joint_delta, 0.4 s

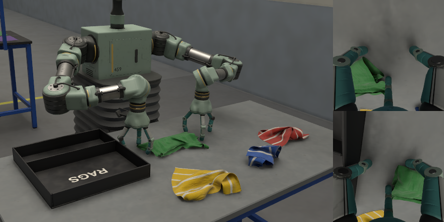R joints 72 36 -78 115 -144 120 135, 439 -149 16, 0 0 -100, 17 99 0, 83, tips 0 -49 147, 43 25 146, -43 25 147. L joints 74 37 -81 113 -141 116 126, 446 155 15, 0 0 -100, 0 100 0, 101, tips 0 59 147, 50 -29 147, -50 -29 147. Torso joints 344. Base. Camera 1580 -873 655, -75 56 -34, 59 81 4

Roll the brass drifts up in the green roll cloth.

R496500499500498497502500t500499500i500500500m500500500 L497500499501498498502501t500499500i500500500m499500500 B500500500
